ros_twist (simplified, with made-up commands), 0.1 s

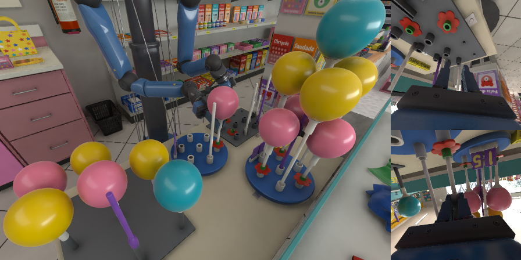R 573 147 920, 96 19 -23, -19 98 0, 17. L 366 353 875, 29 50 -82, -86 50 0, 30. Base. Camera 1042 -146 1314, -73 30 -62, 37 93 1

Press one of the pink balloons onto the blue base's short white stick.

right_twist: {linear: {x: 0.002, y: 0.001, z: -0.017}, angular: {x: 0.00, y: 0.00, z: 0.00}}
right_gripper: {position: 0.000}
left_twist: {linear: {x: 0.000, y: 0.000, z: 0.000}, angular: {x: 0.00, y: 0.00, z: 0.00}}
left_gripper: {position: 0.030}
cmd_vel: {linear: {x: 0.000, y: 0.000}, angular: {z: 0.00}}
